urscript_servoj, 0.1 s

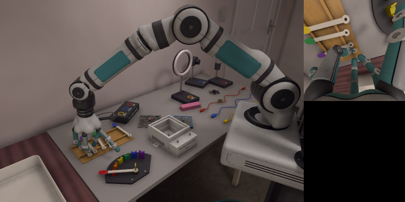R joints -24 48 78 0 52 -59, 648 264 56, 2 1 -100, 13 99 1, 20, tips 0 -18 147, 113 -37 129, 10 15 147, -10 14 147, -113 -37 129. Torso joints 608. Base. Camera 119 756 611, 41 -79 -46, -89 -46 0
servoj([-0.4206, 0.8445, 1.3683, 0.0019, 0.9038, -1.0221])
rq_move(223)
set_thumb([0.000, -0.018, 0.147])
set_index([0.113, -0.037, 0.129])
set_middle([0.010, 0.015, 0.147])
set_ring([-0.010, 0.014, 0.147])
set_little([-0.113, -0.037, 0.129])
set_torso([0.608])
set_base([0.000, 0.000, 0.0000])

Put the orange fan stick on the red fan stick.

servoj([-0.3921, 0.9335, 1.2135, 0.0049, 0.9823, -0.9211])
set_thumb([0.000, -0.018, 0.146])
set_index([0.112, -0.037, 0.129])
